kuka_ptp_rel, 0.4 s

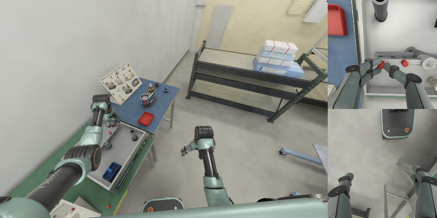R joints -3 -6 110 -6 -106 -92, 396 -214 954, 0 0 -100, 0 100 0, 126, tips 0 -75 146, 12 74 147, -12 74 147. L joints 40 8 56 6 -96 -33, 616 313 997, 0 0 -100, -88 47 0, 4, tips 0 11 144, 12 -10 146, -12 -9 146. Torso joints 900. Base. Camera 134 -5 1661, 67 -5 -74, -7 -100 0

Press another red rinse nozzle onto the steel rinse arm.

R: PTP_REL {A1 -0.02, A2 -0.01, A3 0.05, A4 -0.01, A5 -0.01, A6 -0.01}
L: PTP_REL {A1 -2.14, A2 0.00, A3 3.05, A4 -0.48, A5 1.18, A6 0.31}
L: GRIP(0.0)
